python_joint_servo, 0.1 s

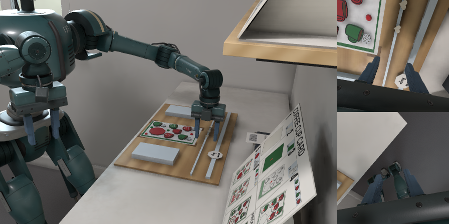R joints 79 61 -62 126 -83 108 -95, 350 -240 220, -1 0 -100, -34 -94 1, 45. L joints 67 43 -71 78 -106 90 -43, 536 281 54, 0 0 -100, 97 26 0, 54. Torso joints 381. Base. Camera 952 -687 588, -47 79 -39, 85 52 3
right.servo_j([1.382, 1.060, -1.085, 2.207, -1.444, 1.889, -1.652])
right.gripper.move(0.045)
left.servo_j([1.175, 0.750, -1.238, 1.367, -1.858, 1.567, -0.743])
left.gripper.move(0.054)
torso.move(0.381)
base.move(0.000, 0.000, 0.000)

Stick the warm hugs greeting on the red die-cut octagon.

left.servo_j([1.218, 0.590, -1.253, 1.150, -1.883, 1.553, -0.796])
left.gripper.move(0.058)
